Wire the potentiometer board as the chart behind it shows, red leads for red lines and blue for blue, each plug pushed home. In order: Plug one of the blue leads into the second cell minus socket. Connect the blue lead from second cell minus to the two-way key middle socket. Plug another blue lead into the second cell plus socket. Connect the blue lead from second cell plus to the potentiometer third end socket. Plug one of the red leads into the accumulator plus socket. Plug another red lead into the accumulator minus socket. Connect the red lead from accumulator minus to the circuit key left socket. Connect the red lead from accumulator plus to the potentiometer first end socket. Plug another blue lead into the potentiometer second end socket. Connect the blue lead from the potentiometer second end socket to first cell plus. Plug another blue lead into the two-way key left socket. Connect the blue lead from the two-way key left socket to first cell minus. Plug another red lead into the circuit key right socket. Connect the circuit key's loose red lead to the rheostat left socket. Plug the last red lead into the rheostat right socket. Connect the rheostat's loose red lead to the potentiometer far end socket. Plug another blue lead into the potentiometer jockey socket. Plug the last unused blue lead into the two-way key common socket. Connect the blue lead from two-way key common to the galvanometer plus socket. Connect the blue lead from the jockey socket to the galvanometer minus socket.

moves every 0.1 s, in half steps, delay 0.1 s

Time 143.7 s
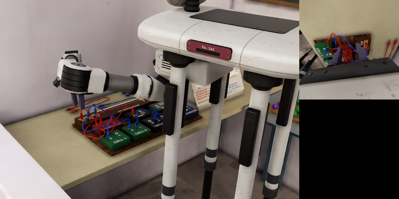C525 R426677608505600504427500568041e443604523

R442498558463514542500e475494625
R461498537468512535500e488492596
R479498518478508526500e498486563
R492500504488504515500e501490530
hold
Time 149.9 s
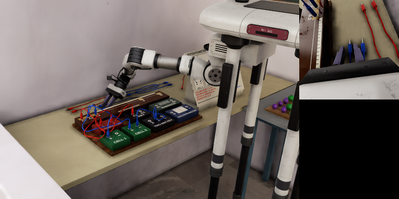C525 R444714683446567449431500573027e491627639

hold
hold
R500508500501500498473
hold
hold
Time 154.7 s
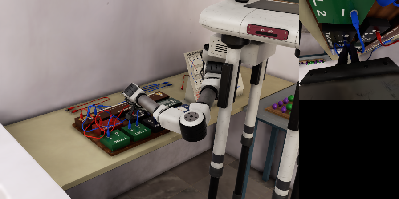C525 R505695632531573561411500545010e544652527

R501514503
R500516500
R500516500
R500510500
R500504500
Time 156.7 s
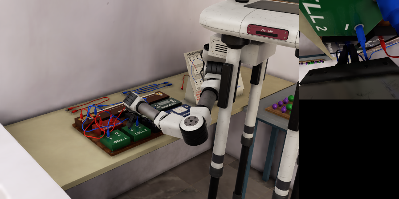C525 R506703633533571562411502545010e545656527

hold
R499496497
R489478479e508492495
R479454460e513478488
R471430453499500502500e509466486
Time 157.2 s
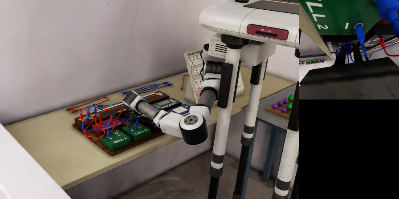C525 R506701631533572562411502545022e545655527

R468418460497504503500
R466430489483516511500
R462452522467528520500
R457468546460536526500
R448476557463538529500
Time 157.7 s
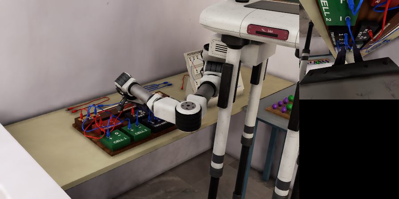C525 R497684625532581549416501554022e535639528

R440482567466536532500
R435488576468534535500e392432605
R430496583470534536500e404444613
R430502585474532535500e419452619
R429508586478532536500e434460618
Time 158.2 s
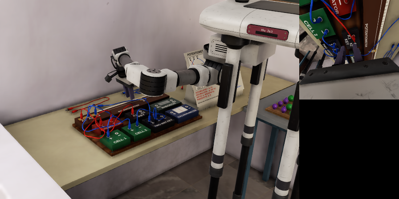C525 R482679641518597514436501577022e505619554

R426512588480532537500e445470618
R426520588481532540500e455480613
R426526588484532543500
R429536586488534544500
R430542585489536547500
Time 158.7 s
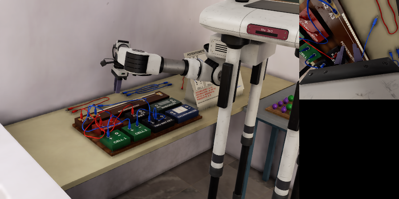C525 R461683667482598492464501593022e491612585

R434552578489538551500
R442558570493540557500
R454564553497542559500
R468566539501540554519
R483562523504528536500
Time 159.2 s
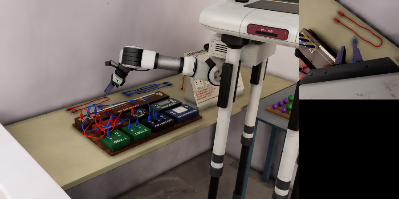C525 R444695687437578499499500600022e487615604

R494554511504514518500
R499534502
hold
R499502497
hold
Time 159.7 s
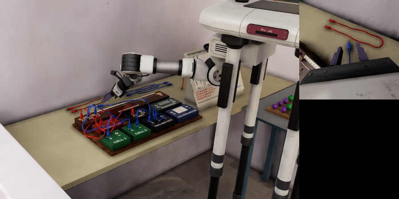C525 R442705691425565510512499599041e486623607

hold
hold
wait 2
R489512500497504490485
R478524500497508480500
R477530500497510475500
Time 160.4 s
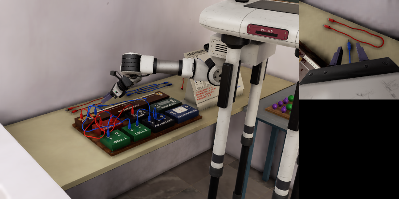C525 R441707690427567510513500599041e486623606

R483532500496508477500
R489530500497506484500
R494526500
R498518499
R500510500
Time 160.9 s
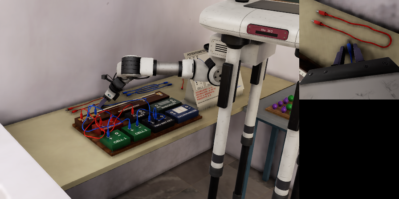C525 R437714690439579512519500598026e486626605

hold
hold
R500506500500500500473
hold
hold
hold
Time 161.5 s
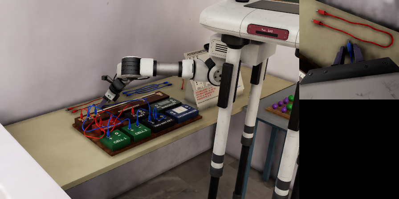C525 R437715690439578512519500598026e486626605

hold
R500506504501500498500
hold
hold
hold
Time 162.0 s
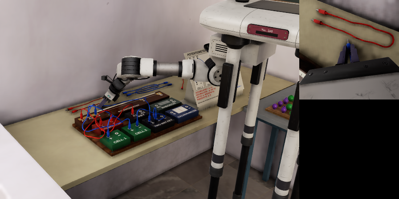C525 R437715690439578511518501598010e486626605

R502474501501500498500
R501440496500496496500e504452491
R501410485499484487500
R507400475497472473500
R512400462497464467500
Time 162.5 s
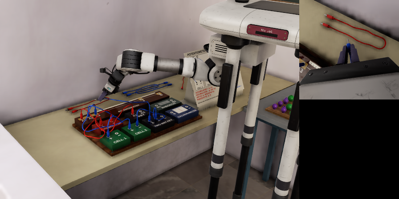C525 R437702688444582507511500599010e487619604

R516404451500462466500
R521408439502462467500
R522414431504464467500
R524422424506466468500
R527432416508466469500
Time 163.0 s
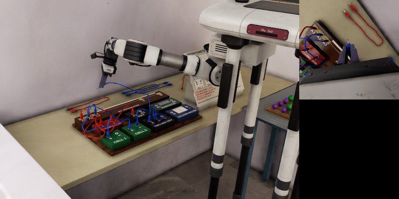C525 R442677673471595494478499597010e490606595

R530440409509466469500
R532448405509466471500
R533458401511466472500
R536466400514466473500
R536476398517466472500
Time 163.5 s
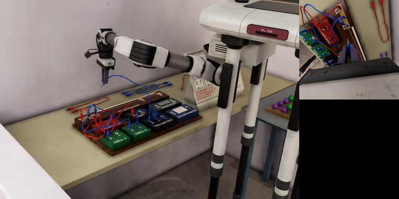C525 R451664649497600499449499586010e497600575

R535486396519466473500
R534498398521464474500
R536508400522464476500
R533518406524464477500
R531530413526462478500
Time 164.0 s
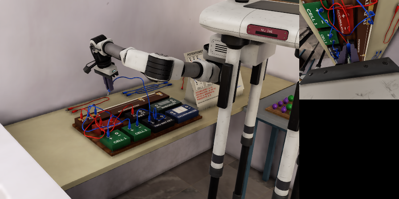C525 R461662623516597520424499565010e512605549

R527542423527462478500
R524552432529462481500
R520562448532462484500
R515572461533462487500
R509584471527466491500
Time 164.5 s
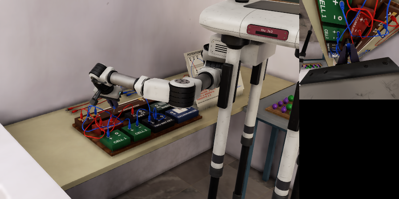C525 R467676605519583552406500534010e532621530

R504590482522472493500
R503578493512484496500e529566492
R501558496504494500500
R501530498
R500510500
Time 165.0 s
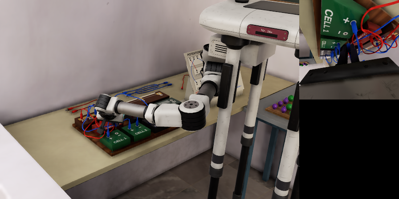C525 R469695602512574566402500518010e542640525

hold
hold
hold
hold
hold
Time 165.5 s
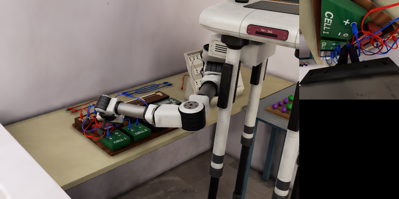C525 R469695602512575565402500518010e542640525

hold
hold
hold
hold
hold
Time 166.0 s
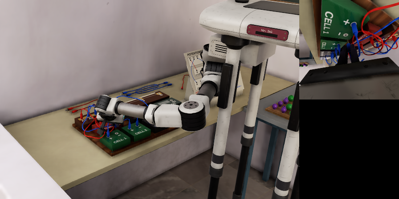C525 R469695602512575565402500518010e542640525

R503506497503500499500
R506512496505500498500
R504514495505500498500
R503514499
R500516500
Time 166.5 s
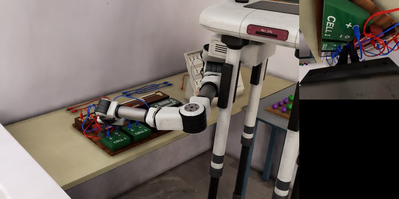C525 R469698601513573567402501518010e543643525

R500516500
R500510500
hold
hold
hold
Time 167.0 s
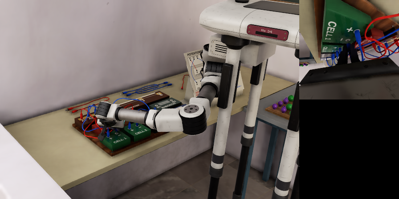C525 R469700601513573567402501518010e543644525

R500512500
R500522500
R500530500
R499528502
R499528502
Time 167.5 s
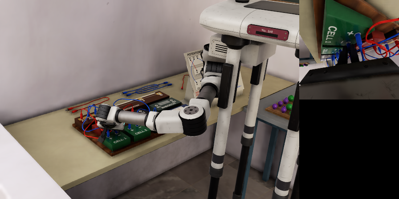C525 R469702601513572568402500518010e543645525

hold
hold
hold
hold
hold
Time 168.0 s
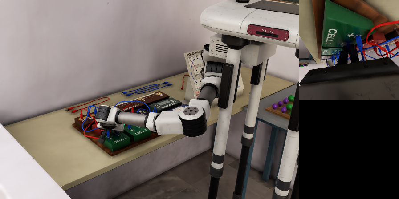C525 R469703601513572568402500518010e543646526

hold
hold
hold
hold
R500510500
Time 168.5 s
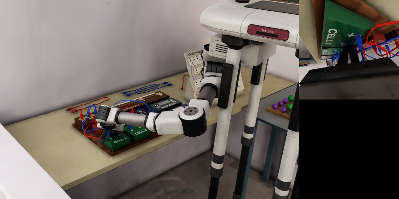C525 R469703601513572568402500518010e543646526

R500502500496500500512
hold
hold
R500500500500500500500
hold
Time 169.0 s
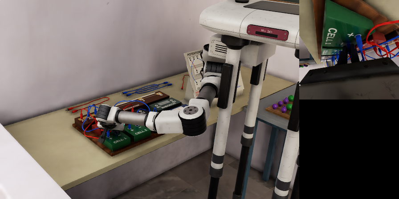C525 R469703601513573567402500518011e543645525

hold
R500496496
R496478477
R490454458
R489428451
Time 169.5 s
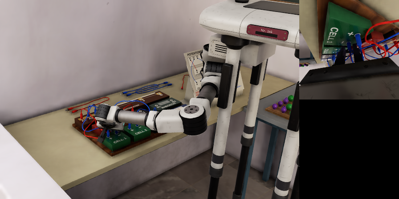C525 R469701599513573567402500518022e543644525

R487416456497502501500
R478422485483508504500
R469434520470514506500e446426518
R464448544460520509500
R459460553459520512500
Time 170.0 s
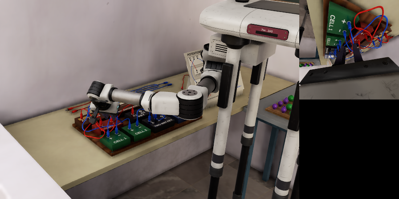C525 R463680594514582555403500525022e539630525

R453468561460520515500
R448474570463518514500
R445482578463518514500
R441488583464518516500
R440492586465518519500
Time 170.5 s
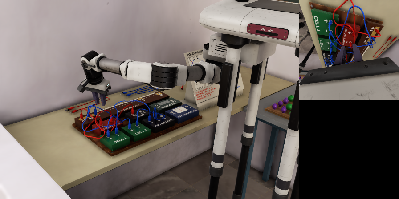C525 R449673612510598520409501542022e516610543

R437498587468518518500
R437506587470516518500
R437512587471516521500
R439518588471516521500
R440524586471516521500
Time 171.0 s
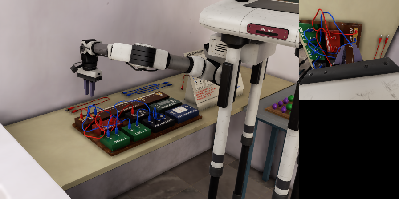C525 R434673633496600493416500554022e497603572

R440532586472518524500
R440538584471518525500
R442546581470518529500
R445554578469520531500
R450564571468522533500
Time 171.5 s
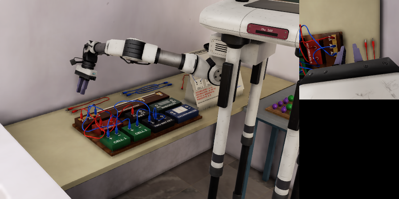C525 R416682658469589467427500568022e488607605

R455570562467524537500
R465574549468524539500
R473576537471522536519e506572564
R484570520482514525500e503574531
R493558506491506512500
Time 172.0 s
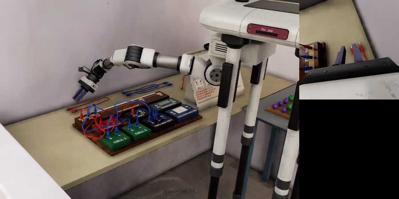C525 R407698672439566455441500581022e489622630

R496534499
Re498518493
hold
hold
hold
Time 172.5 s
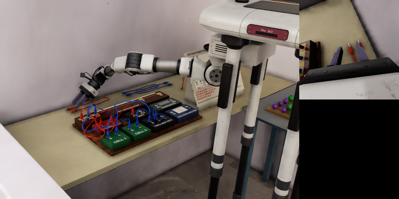C525 R406705673435561455443500582041e489630632

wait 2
R497512497500502500485
R493524495
R493530495502502501500
R496530499503502499500
R496528499
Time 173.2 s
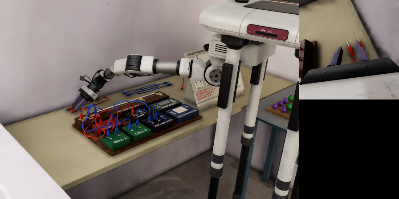C525 R405710672434561456444500583041e489633632

R498526499
R500520500
R500510500
R499510502500502500473
hold
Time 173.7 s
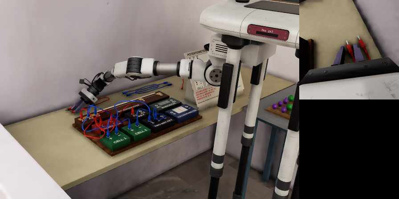C525 R405714671434561456444500583021e490636633

hold
hold
hold
hold
R501478503503502497500
R504444501507506494500
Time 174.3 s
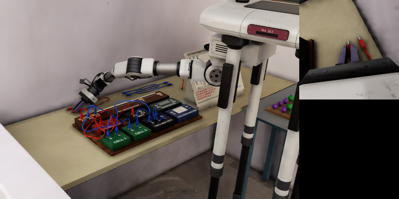C525 R405714672434561456445500583011e490636633

R511414498510518485500
R525406497514530473500
R538406495517536466500
R552408494517540461500
R567412493513542460500
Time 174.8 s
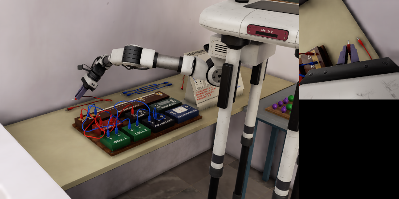C525 R411692671441578478465500594010e487617614

R578418491511542459500
R592428490507540460500
R599436486503540458500
R608448485500540460500
R615458484498540459500
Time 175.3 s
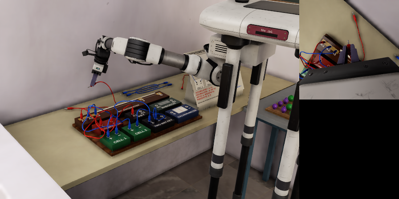C525 R434673668469595501501500600010e492602590

R620472483495540457500
R622482482490542458500
R624498483487544456500
R625510481483544455500
R620526481478546455500
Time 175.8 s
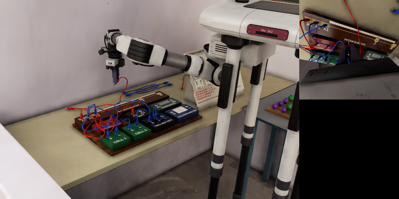C525 R466669663506600498537500593010e495601581

R611540484476548457500
R595554487471550459500
R575566488465550461500
R555580491466548466500e476538598
R536586494469540473500e484528599
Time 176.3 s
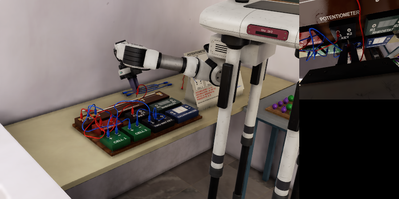C525 R490682660534587463573500568010e489610593

R518572496480524484500e493512574
R507556498491510495500e497512542
R500530500
R500510500502500501500
hold
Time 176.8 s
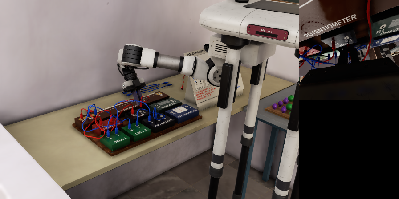C525 R494696659535577448583500556010e487614609

hold
hold
hold
hold
hold
hold
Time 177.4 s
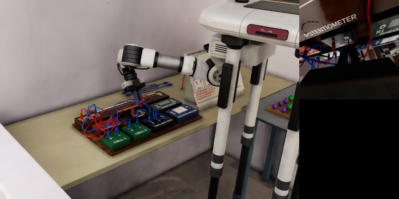C525 R494696659535578448583500556010e487614608

hold
R498502499496500500500
R496502499494500500500
R496506499496500500500
R498510499
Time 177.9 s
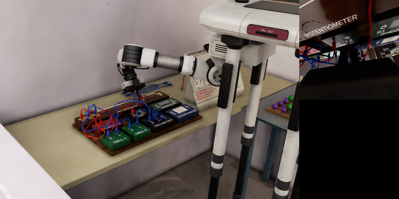C525 R493696659536577446583501556010e487615610

R500514500
R500516500
hold
R500504500
hold
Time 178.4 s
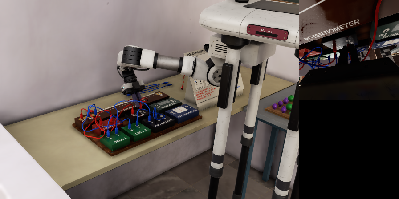C525 R493699659535576446583502556010e487616610

hold
R500512500
R500522500
R500528500
R500528500
